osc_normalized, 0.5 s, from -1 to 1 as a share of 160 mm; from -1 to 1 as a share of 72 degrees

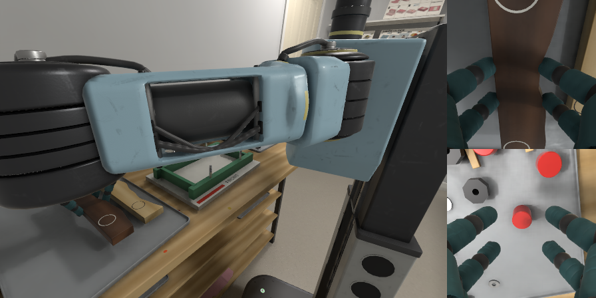R 454 -455 99, 0 1 -100, 52 86 0, 40, tips 19 -28 131, 19 28 131, -19 28 131, -19 -29 131. L 521 302 66, 0 0 -100, -18 -98 0, 32, tips 19 20 130, 19 -28 131, -19 -28 131, -19 27 131. Base. Camera 76 521 376, 38 -84 -39, -90 -43 4

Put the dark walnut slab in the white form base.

[-0.001, 0.002, -0.002, 0.000, 0.000, 0.000, 0.27, 0.000, 0.000, 0.000, 0.000, 0.000, 0.000, 0.000, 0.000, 0.000, 0.000, 0.000, 0.000, 0.000, -0.008, 0.016, 0.000, 0.000, -0.004, 0.70, 0.000, 0.000, 0.000, 0.000, 0.000, 0.000, 0.000, 0.000, 0.000, 0.000, 0.000, 0.000, 0.000, 0.000, 0.000]
